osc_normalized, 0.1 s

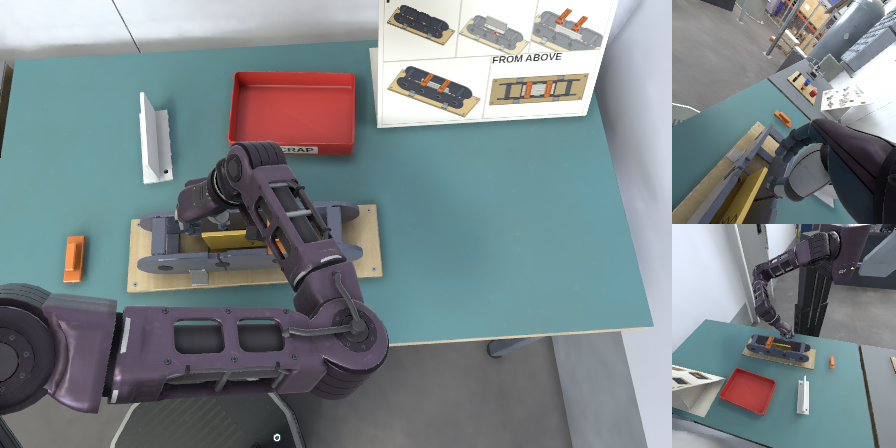R 184 -380 169, 1 0 -100, 63 78 1, 26, tips 13 20 105, 20 58 105, 6 59 105, -8 34 56, -18 33 50. Base. Camera -172 -326 1006, 25 -23 -94, -68 -73 -1

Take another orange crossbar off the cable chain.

[-0.076, -0.094, -0.018, 0.000, 0.000, 0.000, 0.36, 0.000, 0.000, 0.000, 0.000, 0.000, 0.000, 0.000, 0.000, 0.000, 0.000, 0.000, 0.000, 0.000, 0.000, 0.000, 0.000, 0.000, 0.000]
